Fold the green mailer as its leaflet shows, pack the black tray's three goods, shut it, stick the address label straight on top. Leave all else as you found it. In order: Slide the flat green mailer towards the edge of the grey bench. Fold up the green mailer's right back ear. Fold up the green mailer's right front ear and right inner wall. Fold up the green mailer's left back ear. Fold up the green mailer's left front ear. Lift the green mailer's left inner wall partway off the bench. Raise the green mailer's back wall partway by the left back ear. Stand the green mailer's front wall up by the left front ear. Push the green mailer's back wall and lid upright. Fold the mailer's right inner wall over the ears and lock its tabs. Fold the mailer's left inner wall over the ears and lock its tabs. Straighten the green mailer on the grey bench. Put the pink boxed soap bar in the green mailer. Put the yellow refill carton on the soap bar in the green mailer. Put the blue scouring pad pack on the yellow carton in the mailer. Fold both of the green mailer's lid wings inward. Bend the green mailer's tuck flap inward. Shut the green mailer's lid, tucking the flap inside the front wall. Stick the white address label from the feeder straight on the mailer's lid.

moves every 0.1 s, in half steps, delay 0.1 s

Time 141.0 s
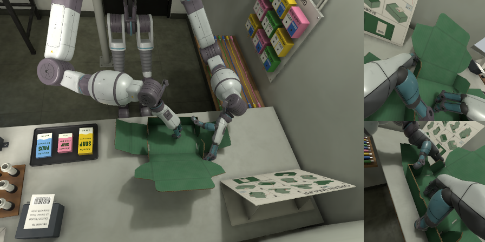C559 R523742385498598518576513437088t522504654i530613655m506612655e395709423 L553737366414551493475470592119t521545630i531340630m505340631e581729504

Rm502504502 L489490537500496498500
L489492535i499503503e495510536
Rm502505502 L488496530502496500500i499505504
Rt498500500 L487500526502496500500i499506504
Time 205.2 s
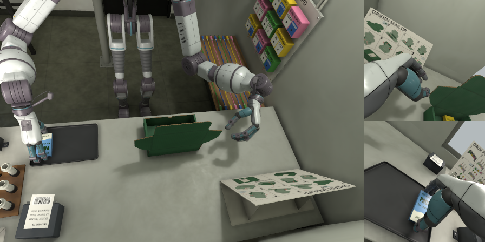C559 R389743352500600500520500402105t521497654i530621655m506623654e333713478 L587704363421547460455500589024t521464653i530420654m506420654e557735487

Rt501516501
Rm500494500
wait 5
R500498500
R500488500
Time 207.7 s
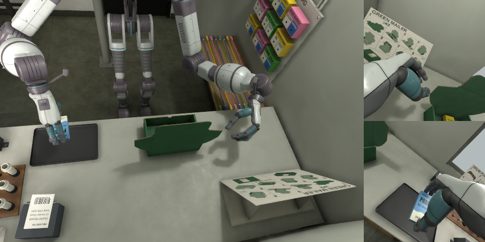C559 R412719362500600500533500406103t522497654i530620655m506621655e335710468 L587704363421547460455500589024t521464653i530420654m506420654e557735487

R568500505502462498500
R568500507502462498500
R568498507500462498500
R568498505500462498500
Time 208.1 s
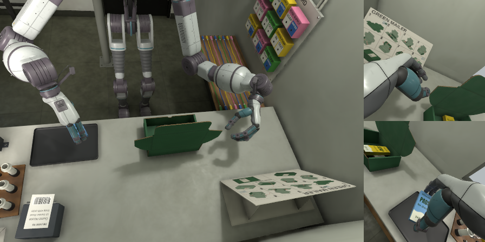C559 R426718364499600500558501419103t522497654i530620655m506621655e339710461 L587704363421547460455500589024t521464653i530420654m506420654e557735487

R568498505500462498500
R568500505500462498500
R568500507500464498500
R568498507500464500500
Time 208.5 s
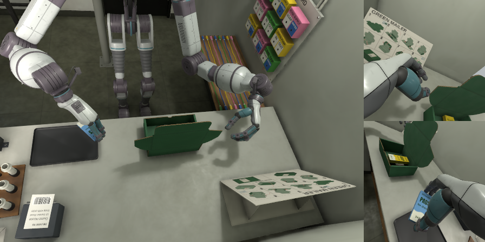C559 R441718365500600500579500439103t522497654i530620655m506621655e346710453 L587704363421547460455500589024t521464653i530420654m506420654e557735487

R568498505500462500500
R568498505500462498500
R568500507500462498500e552506461
R566500506500464500500
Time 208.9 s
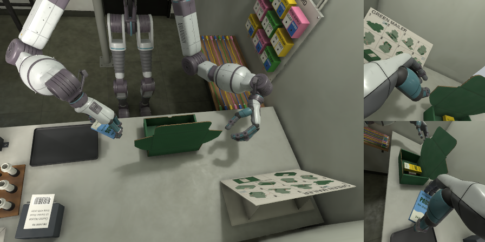C559 R456718366500600500593500463103t522497654i530620655m506621655e355710444 L587704363421547460455500589024t521464653i530420654m506420654e557735487

R568498505500464500500
R568496505502462498500
R568498505502462498500
R568500507500464500500
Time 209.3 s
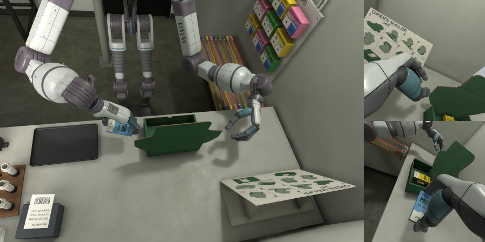C559 R471718368500600500600500491103t522497654i530620655m506621655e367710435 L587704363421547460455501589024t521464653i530420654m506420654e557735487

R570500507500466500500
R578500507500472500500
R589498505500480500500
R597500504
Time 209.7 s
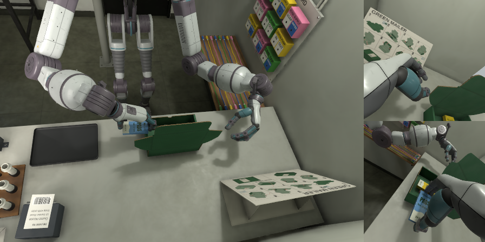C559 R487717369500600500599500515103t522497654i530620655m506621655e380708426 L587704363421547460455500589024t521464653i530420654m506420654e557735487

R605502506500498498500
R607504506
R607504504
R607508504
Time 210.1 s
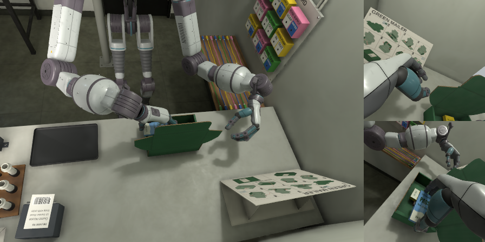C559 R510718370500600501598500517103t522497654i530620655m506621655e398707421 L587704363421547460455500589024t521464653i530420654m506420654e557735487

R599514503
R561512501
R520504500
hold
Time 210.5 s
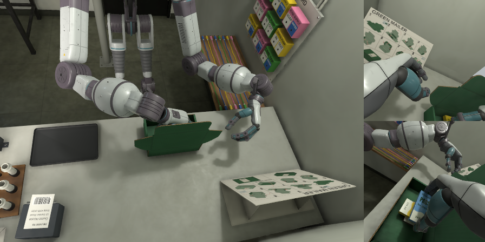C559 R527720371499600501598500517103t522497654i530620655m506621655e414706418 L588704363421547460455500589024t521464653i530420654m506420654e557735487

hold
hold
hold
R500516498
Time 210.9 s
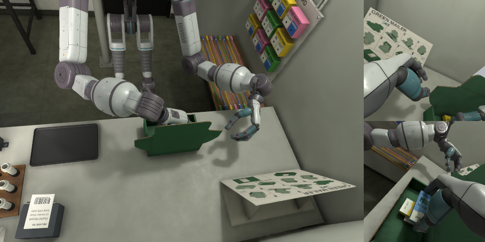C559 R526720371500600500599500517103t522497654i530620655m506621655e413706418 L587704363421547460455501589024t521464653i530420654m506420654e557735487

R500532498
R498546498
R501546496
R500542498
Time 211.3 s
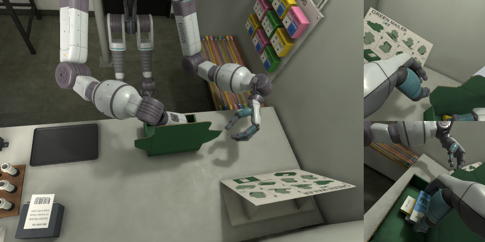C559 R526728370500600500599500517103t522497654i530620655m506621655e413708420 L587704363421547460455500589024t521464653i530420654m506420654e557735487

R500532500t499512501i501491501m500497500
R500518500t500504501i500497501m500499500
Rt501500500i500501500m500501500
Rt501500500
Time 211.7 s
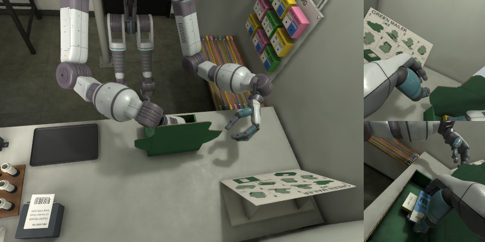C559 R527733370501600500599499517105t521496653i530621655m506622655e413710422 L587704363421547460455501589024t521464653i530420654m506420654e557735487

Rt500500501i500501500m500501500
Ri500501500m500501500
Rt500498500i500503500m500503500
Rt500494498i500505499m500507500
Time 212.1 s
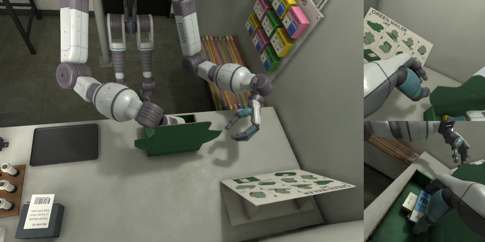C559 R527733370500600500599500517109t521494654i530623655m506623655e413710422 L587704363421547460455500589024t521464653i530420654m506420654e557735487

Rt500492498i500505499
Rt500495499m500503500
hold
hold
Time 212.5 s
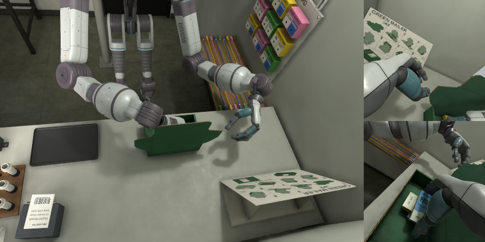C559 R527733370500600500599500517119t521486652i530629654m506629655e413710422 L587704363421547460455501589024t521464653i530420654m506420654e557735487

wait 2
R500494500
R499462506
R494432509t500501501i500495501m500499500
R480428508504508501500t500504501i500492501m500496500
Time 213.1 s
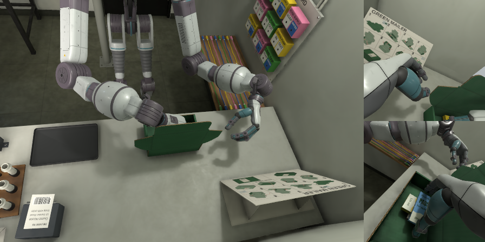C559 R526728371500600500599500517119t521487652i530629654m506629655e413710421 L587704363421547460455500589024t521464653i530420654m506420654e557735487

R460448509510518500500t500508501i500490500m500492499
R442466505514526499500t500510501i500490500m500490500
R431476501518532499500t500511501i500490500m500489500
R429480501518534499500t500508500i500490500m500489500
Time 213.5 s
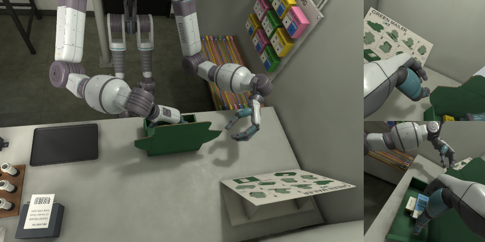C559 R517717372501600508600499502102t521495653i530616655m506620654e406709421 L587704363421546460455500589024t521464653i530420654m506420654e557735487

R429480501518534499500i500489500m500489500
R428482503518534499500t500502498i500489500m500489500
R431482501518534499500t500505499i500489500m500489500
R440484495519532495500t500508500i500489500m500489500e462516527
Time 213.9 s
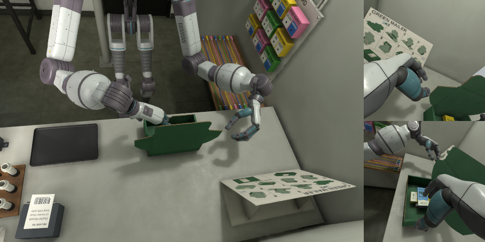C559 R501713373506598520597499476080t521503653i530602655m506606655e394712426 L587704363421546460455501589024t521464653i530420654m506420654e557735487

R454486487518530489500t500510500i500489500m500490500
R460490484516530489500t500511500i500489500m500489500
R460490484516532489500t500511500i500489500m500489500
R460490484516532489500t500511500i500495500m500489500
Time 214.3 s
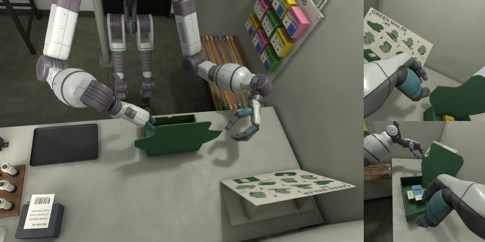C559 R491710371519594530588497453054t521515653i530588655m506592655e386715432 L587704363421547460455500589024t521464653i530420654m506420654e557735487

R460490486517532487500t500511500i500495500m500494500
R460490486517532487500t500511500i500497500m500495500
R460490486516532489500t500511500i500497500m500496500
R460490486516532489500t500501500i500498500m500499500
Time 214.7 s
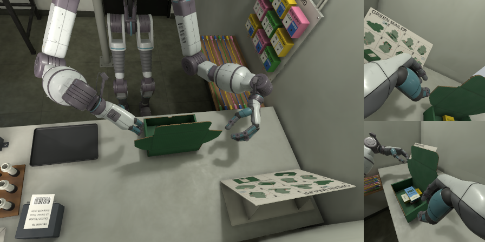C559 R483707368536587535574497433033t521528653i530581655m506583655e380719439 L587704363421547460455501589024t521464653i530420654m506420654e557735487

R462490487517532487500t500504499i500495499m500496499
R469492480515532487500t500501500i500499500m500499500
R477494473511532484500t500504500i500501500
R486496467507532483500t500500501
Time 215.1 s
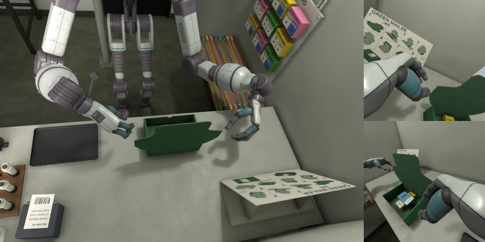C559 R476705364553578534555499417026t521533653i530578654m506580654e376723445 L587704363421547460455501589024t521464653i530420654m506420654e557735487

R493498464506532481500t500505499i500497499m500498499
R495500462506532481500t500501500i500501500m500501500
R495500462504532480500t500502500i500501500m500501500
R497498463504532480500m500501501
